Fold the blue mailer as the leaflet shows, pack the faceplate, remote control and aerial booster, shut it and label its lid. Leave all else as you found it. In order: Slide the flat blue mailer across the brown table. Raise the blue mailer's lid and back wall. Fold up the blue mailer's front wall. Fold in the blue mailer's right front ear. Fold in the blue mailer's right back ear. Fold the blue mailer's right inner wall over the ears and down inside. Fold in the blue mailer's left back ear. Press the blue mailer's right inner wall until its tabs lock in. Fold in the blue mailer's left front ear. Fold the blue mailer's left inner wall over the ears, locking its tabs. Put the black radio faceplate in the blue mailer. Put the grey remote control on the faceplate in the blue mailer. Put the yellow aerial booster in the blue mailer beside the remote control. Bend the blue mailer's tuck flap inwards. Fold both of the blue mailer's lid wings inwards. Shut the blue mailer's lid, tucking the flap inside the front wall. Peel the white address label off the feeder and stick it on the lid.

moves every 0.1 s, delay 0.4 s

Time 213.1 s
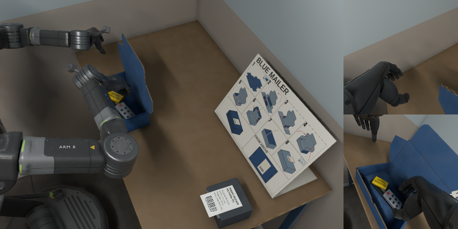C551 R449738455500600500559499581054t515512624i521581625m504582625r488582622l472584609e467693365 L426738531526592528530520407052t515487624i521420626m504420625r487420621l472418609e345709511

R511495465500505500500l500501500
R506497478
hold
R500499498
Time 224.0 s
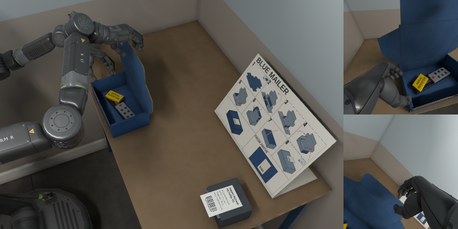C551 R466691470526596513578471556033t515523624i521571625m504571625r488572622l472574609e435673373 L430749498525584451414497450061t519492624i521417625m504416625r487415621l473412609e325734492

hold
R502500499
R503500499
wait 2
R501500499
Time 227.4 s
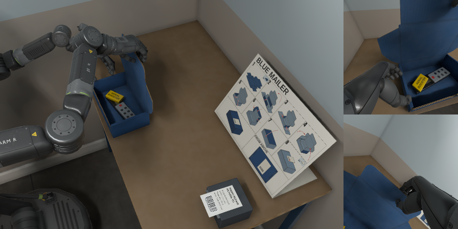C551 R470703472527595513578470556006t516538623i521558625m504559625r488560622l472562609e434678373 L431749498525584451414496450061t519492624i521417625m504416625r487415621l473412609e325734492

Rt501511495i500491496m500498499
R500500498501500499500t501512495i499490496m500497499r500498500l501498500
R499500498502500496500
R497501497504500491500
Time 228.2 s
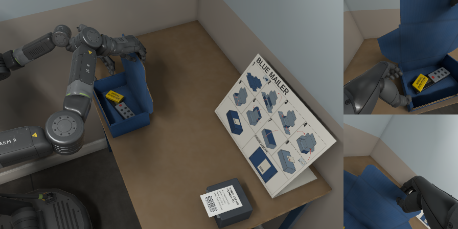C551 R469703472529595514577468555000t516543622i520557624m504556624r488555622l472556609e434679372 L431749498525584451414496450061t519492624i521417625m504416625r487415621l473412609e325734492

R494508495509500481500l501497499
R494508495509501482500
R494510495508501482500
R494511495509501481500
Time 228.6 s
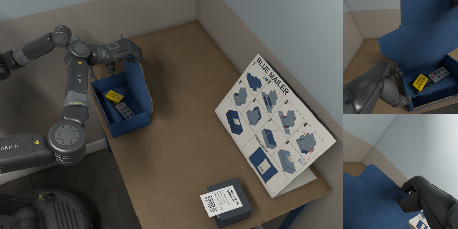C551 R468703471549584524568447550000t516543622i520557624m504556624r488555622l472557610e435684367 L430749498525584451414496450061t519492624i521417625m504416625r487415621l473412609e325734492

R493513494509500481500e494519498
R492515494509500482500
R493518494509501482500
R494521495509501482500
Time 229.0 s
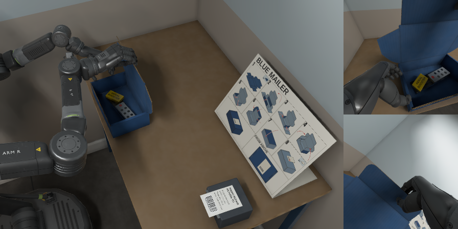C551 R464705469570562534548423541000t516543622i520557624m504556624r487554622l472558610e434694364 L430749498525584451414496450061t519492624i521416625m504416625r487415621l473412609e325734492

R496524496508501481500t500510496i500489496m501496498r501497499
R500528498508501482500e487519512
R505533500508501483500e484520518
R507531501507500486500t500508497
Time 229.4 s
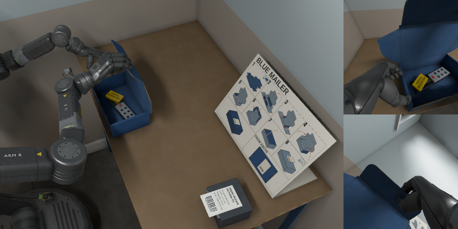C551 R461707467582541541529410532000t516544621i520558624m504556624r487554622l472557610e432699363 L430749498525584451414496450060t519491624i521416625m504416625r487415621l473412609e325734492

R506523501504500491500
R505513501502500496500t500505498i500494498m500498499r500499500
Rt500502499i500499500m500499500r500501500
R501505498500500502500t500501499i500501500m500501500l500501500 L500507496
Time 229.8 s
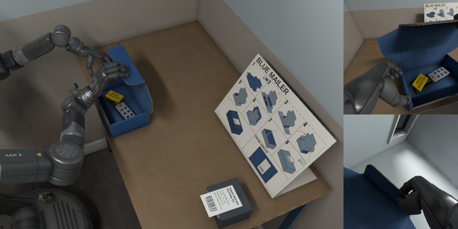C551 R460714467589513543505402520000t516544622i520558625m504556624r488554621l473555609e427707367 L430749498525584451414496450060t519491624i521416625m504416625r487415621l473412609e325734492

R497501493500500506500t500500499i500501500m500501500r500502500l500502500 L496499498
R492497488501501511500t500501499i500499499m500499499r500500499l500501500 L493487502501499499500t497495500i500503500m500502500l500501500
R487493484502501514500t500500499i500499499m500499499r500500499l500501500 L492471507501499496500
R484491480503500516500t500494500i500503499m500503499r500505500l500506500 L493458511500498493500t500491500i500505500m500505500r500503500l500504500
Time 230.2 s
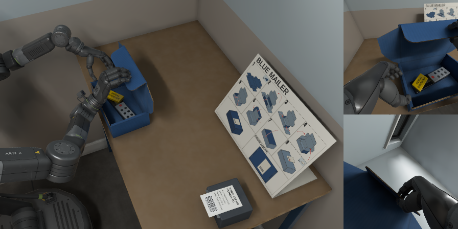C551 R460719467590502544495401515001t516542623i520559625m504557624r488554622l473555609e424710370 L430749498525584451414496450060t519491624i521416625m504416625r487415621l473412609e325734492

R484489478503500517500t499486502i500509500m500509500r500509500l499512500e507499480 L497452515500497490500t500485498i500509499m500507499
R487489478503500517500t499488502i500507500m500507500r500510500e507498481 L501449516500497487500t499499500i500503500m500503500r500504500
R493490478503499517500t499489502i500506501m500509500r501509499l500510500e506498479 L503449518500497486500m500501500r500504500l500503500
R500490477504498518500t500493501m500504501r500510499l500506500e507497475 L504450518500497486500t500505501i500499501r500504500l500504500
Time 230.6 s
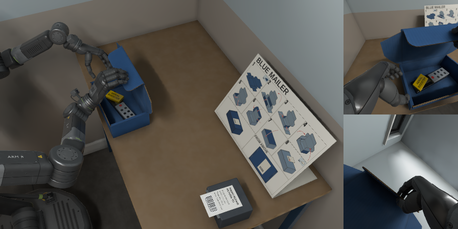C551 R457719464589513545508401513004t516542622i520561625m504559625r488556621l473556609e426711365 L429744499526583452414498449055t516487624i521418625m504417625r487415621l473413609e323733493

R506489475505497519500i500501501r500508499l500504500e508494471 L505451518500497487500t500495500i500503500m500501500r500504500l500504500
R511489474505497519500t500497500i500501500l500503500e508492469 L511463517500497489500t500499500i500502500r500501500l499500500
R513488474505497520500t500498500r500498500e507490467 L522482519500498493500t500498500i500502500r500503500l500503500
R514489474505497519500t500498501m500500499l500502500e506489467 L527499516500499497500t501491499i500505500m500503500
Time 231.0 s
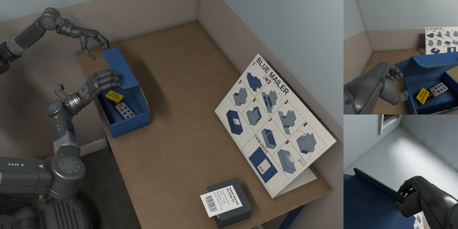C551 R452715456583531546530405510025t515529624i520569625m504569625r488569622l472568609e429710356 L429724506541578453417512446044t515482624i521423625m504422625r487420621l473418609e323730497

R514489474505497519500t500498500r500497501 L520504511t500500501i500501500
R514490475504496519500t500498500i500501500m500501500l500501500 L509503505t500495499i500504499
R513491477504495519500 Lt499505500i500498500
R516493480504494519500i500502500m500501500r500501500l500501500
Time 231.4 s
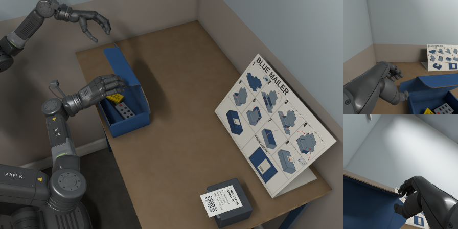C551 R455712446570549552555417506032t515524624i521571625m504572626r488576621l473573609e432707344 L434710514554571455421524443042t515480624i521425625m504423625r487423621l472421609e328727499

R521496485504493518500
R526499491503491517500t500499500m500501500l500501500e502480475
R528502495503490517500e502480479
R529503496503489517500t500499500m500501500l500501500e502480484 L500499499
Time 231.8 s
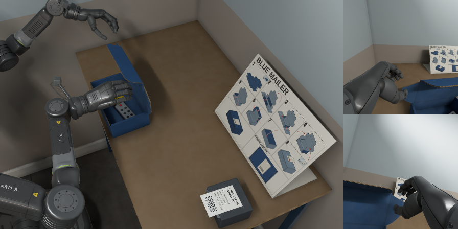C551 R461709437551563559575434505036t515522624i521572625m504572625r488573622l473574609e434702330 L440711517555570455422524443034t515476624i521428625m504425625r487425621l473423609e333726499

R529504497503489517500e503479489
R526503498503490515500
R521502498502492512500
R513502498501494508500
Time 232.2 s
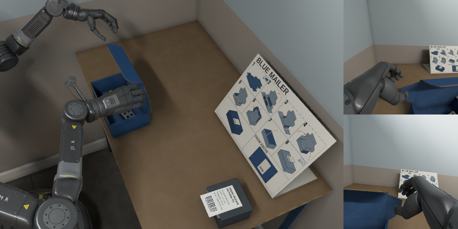C551 R470709434527570566588454513037t515521624i521573625m504573625r488574622l473575609e434695320 L440711517555570455422524442040t515480624i521426625m504425625r487425621l473423609e333726499

R506500499
hold
hold
hold
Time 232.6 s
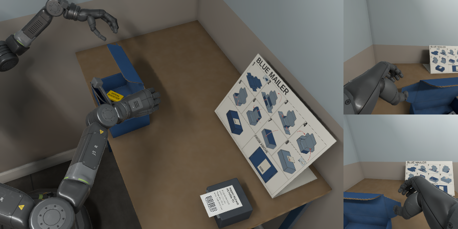C551 R480711433501571571593474525038t514520624i521573625m504574625r488574622l473576609e436686317 L440711517555570455422524442040t515480624i521426625m504425625r487425621l473423609e333726499

hold
hold
R497499499 L500498498
R496499500
hold
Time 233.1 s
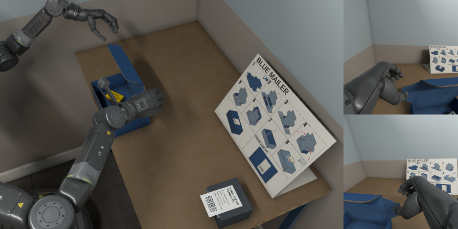C551 R481711433498571571593476526038t514520624i521573625m504574625r488574622l473576609e436685317 L440711517555570455422524442040t515480624i521426625m504425625r487425621l473423609e333726499

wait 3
Re498512502
Re495523503
R499499499e493530505
Re492530506
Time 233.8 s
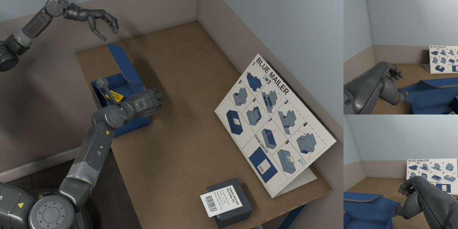C551 R480711434498571571593476526038t514520624i521573625m504574625r488574622l473576609e436686317 L440711517555570455422524442040t515480624i521426625m504425625r487425621l473423609e333726499

Re491531508
Re490531510
Re489531512
Re488531515
